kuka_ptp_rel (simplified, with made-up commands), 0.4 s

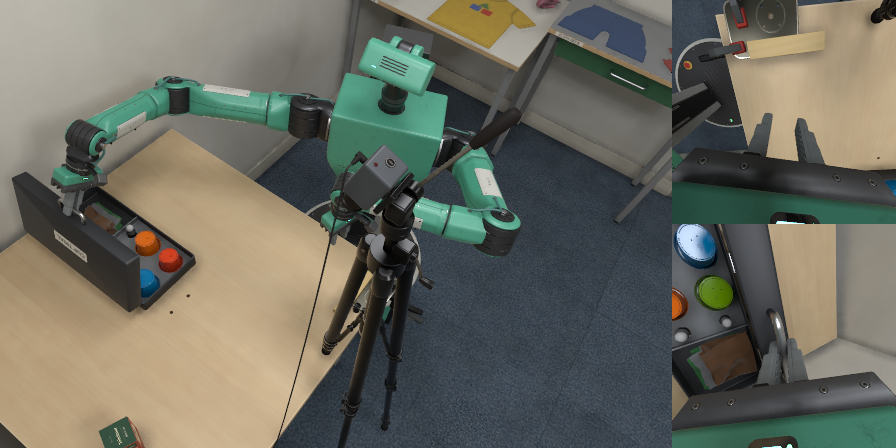R joints 102 84 -80 78 -102 81 -75, 577 -747 282, 49 -20 -85, 79 -33 53, 10. L joints 109 12 -90 108 -70 88 -31, 422 -62 226, -1 0 -100, 79 -61 -1, 30. Torso joints 472. Base. Camera 1241 -16 1418, -58 -4 -81, -22 97 11

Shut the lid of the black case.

R: PTP_REL {A1 -1.00, A2 5.37, A3 0.47, A4 8.00, A5 0.44, A6 -0.59, A7 2.50}
R: GRIP(5.9)
L: PTP_REL {A1 -0.02, A2 -0.02, A3 -0.01, A4 -0.05, A5 0.00, A6 0.01, A7 -0.04}
